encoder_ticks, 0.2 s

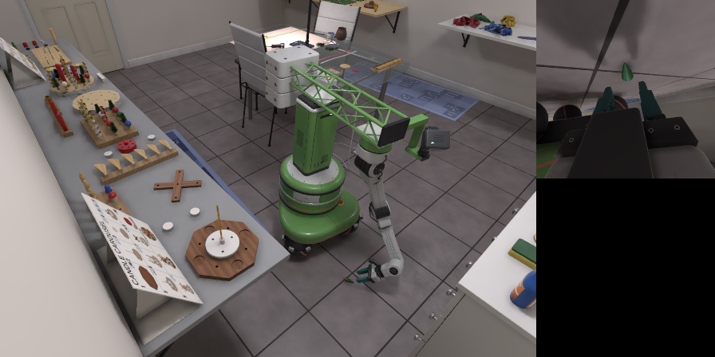R joints -89 23 111 45 -64 -80 -27, 474 -5 69, -51 -51 -69, 71 -71 0, 46. Torso joints 17. Base. Camera 1102 -981 1718, -65 37 -66, 49 87 1
1041,2313,3310,2557,1325,1135,1746,46,17,0,0,2048

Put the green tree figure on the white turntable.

1072,2296,3289,2518,1330,1150,1767,46,17,0,0,2048
